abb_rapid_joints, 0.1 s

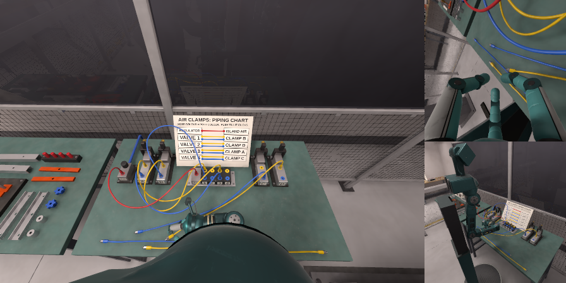R joints 7 -18 107 87 -112 87, 210 188 134, -19 71 -68, 18 -65 -74, 26, tips 0 -21 153, 18 10 153, -19 11 153. Torso joints 830. Base. Head 13 51. Camera 104 17 869, 61 14 -78, 22 -97 0
MoveAbsJ [6.9,-18.0,106.7,86.8,-111.9,87.5], vmax, fine, tool0;
g_MoveTo 25.7;
Set_thumb [0.0,-20.8,152.8];
Set_index [18.2,10.5,152.7];
Set_middle [-18.7,10.8,152.6];
Set_torso [829.7];
Set_base [0.0,0.0,0.0];
Set_head [12.9,50.9];

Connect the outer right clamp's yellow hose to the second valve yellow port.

MoveAbsJ [5.8,-15.3,95.8,82.9,-112.4,78.4], vmax, fine, tool0;
g_MoveTo 25.4;
Set_index [18.3,10.3,152.8];
Set_middle [-18.5,11.0,152.6];
Set_head [13.0,50.9];
